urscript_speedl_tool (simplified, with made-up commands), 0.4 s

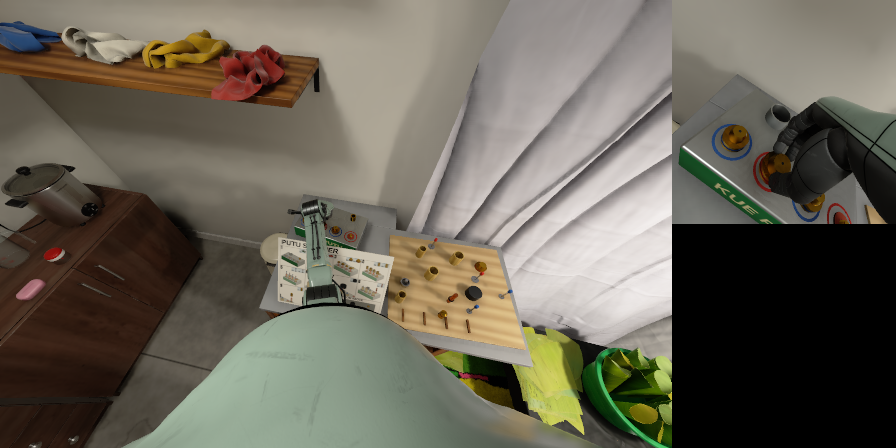R -55 854 650, -1 100 1, 29 0 96, 26, tips 18 33 148, 31 78 150, 8 78 149, -13 50 69. Base. Camera 1747, 2 80 60, 100 -2 0

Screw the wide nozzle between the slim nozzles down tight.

speedl(in_tool([0.000, 0.002, 0.003, 0.00, -0.02, 1.13]), a=5)
rq_move(231)
set_thumb([0.000, 0.000, 0.000])
set_index([0.000, 0.000, 0.000])
set_middle([0.000, 0.000, 0.000])
set_ring([0.000, 0.002, -0.004])
set_base([0.000, 0.000, 0.000])
